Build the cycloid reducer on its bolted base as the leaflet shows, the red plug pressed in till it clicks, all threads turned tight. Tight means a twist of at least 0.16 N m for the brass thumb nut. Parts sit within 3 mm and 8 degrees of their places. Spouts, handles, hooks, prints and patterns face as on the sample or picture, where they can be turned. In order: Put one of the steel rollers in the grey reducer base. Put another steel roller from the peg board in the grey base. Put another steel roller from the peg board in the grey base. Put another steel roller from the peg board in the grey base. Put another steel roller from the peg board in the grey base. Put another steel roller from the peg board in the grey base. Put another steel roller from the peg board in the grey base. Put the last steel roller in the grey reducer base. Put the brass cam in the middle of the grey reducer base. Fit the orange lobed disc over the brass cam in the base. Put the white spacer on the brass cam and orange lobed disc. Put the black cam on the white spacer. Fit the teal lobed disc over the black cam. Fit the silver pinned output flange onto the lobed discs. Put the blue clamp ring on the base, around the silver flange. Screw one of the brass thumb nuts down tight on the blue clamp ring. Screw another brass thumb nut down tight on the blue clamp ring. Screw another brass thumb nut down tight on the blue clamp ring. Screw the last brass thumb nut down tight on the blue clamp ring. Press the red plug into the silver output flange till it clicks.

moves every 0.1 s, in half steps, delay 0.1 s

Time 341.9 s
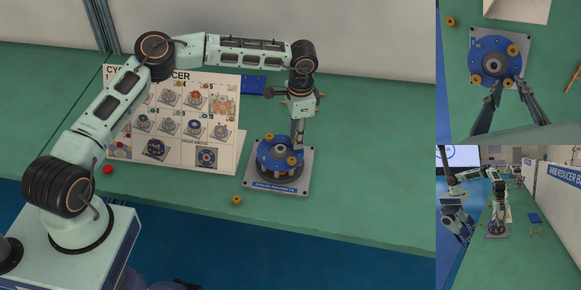C547 R537730467499600500486500599035e451647459

R496458501498498501500
R488454494500480500500e488478502
R479464484500454500500
R471484477500438500500
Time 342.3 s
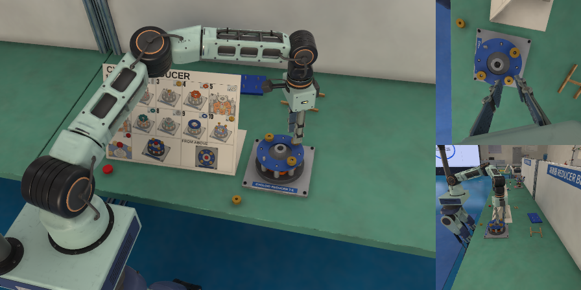C547 R535723466499600500476500597035e450644459

R469494474500430500500
R467502475500428500500
R469502474500426500503e474474503
R467502472498426501500
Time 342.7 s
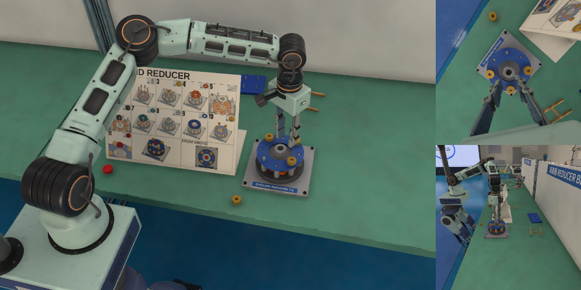C547 R528722461500600500431500572035e443636459

R467502472498426501500
R469502474500428500500
R469500474500428500500
R467502475500428500500e477468491
